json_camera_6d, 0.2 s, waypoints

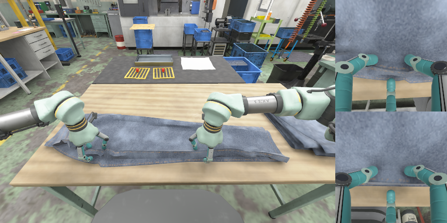R 151 165 555, 0 75 66, 87 33 -37, 55, tips 0 -36 146, 31 18 146, -31 17 147. L -309 161 562, 0 75 66, 90 -28 32, 55, tips 0 36 146, 31 -18 146, -31 -18 147. Base. Head 0 41. Camera 519, 0 -75 -66
{"right": {"position": [0.151, 0.165, 0.555], "rotation": [0.492, -0.573, 0.655, 0.871, 0.327, -0.368], "gripper": 0.055, "thumb": [0.000, -0.036, 0.146], "index": [0.031, 0.018, 0.146], "middle": [-0.031, 0.017, 0.147]}, "left": {"position": [-0.309, 0.161, 0.562], "rotation": [-0.430, -0.601, 0.674, 0.903, -0.282, 0.324], "gripper": 0.055, "thumb": [0.000, 0.036, 0.146], "index": [0.031, -0.018, 0.146], "middle": [-0.031, -0.018, 0.147]}, "base": [0.000, 0.000, 0.000], "head": [0.001, 0.720]}

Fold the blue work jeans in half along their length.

{"right": {"position": [0.151, 0.166, 0.556], "rotation": [0.492, -0.574, 0.655, 0.871, 0.327, -0.367], "gripper": 0.055, "thumb": [0.000, -0.034, 0.146], "index": [0.030, 0.017, 0.146], "middle": [-0.030, 0.017, 0.147]}, "left": {"position": [-0.308, 0.161, 0.562], "rotation": [-0.429, -0.603, 0.673, 0.903, -0.283, 0.323], "gripper": 0.055, "thumb": [0.000, 0.034, 0.146], "index": [0.030, -0.017, 0.147], "middle": [-0.030, -0.017, 0.147]}, "base": [0.000, 0.000, 0.000], "head": [0.002, 0.720]}
